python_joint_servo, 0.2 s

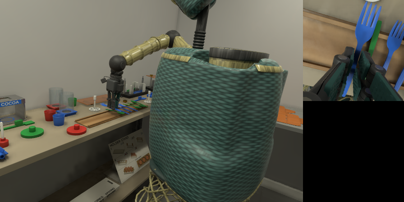R joints 116 16 74 126 -78 -69 88, 475 121 64, 7 2 -100, 29 -96 0, 11. Torso joints 539. Base. Camera -469 664 404, 73 -63 -26, -63 -77 10
arm.servo_j([2.032, 0.285, 1.293, 2.206, -1.357, -1.203, 1.537])
arm.gripper.move(0.011)
torso.move(0.539)
base.move(0.000, 0.000, 0.000)

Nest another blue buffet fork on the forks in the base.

arm.servo_j([2.059, 0.383, 1.303, 2.186, -1.294, -1.242, 1.518])
arm.gripper.move(0.007)
torso.move(0.540)
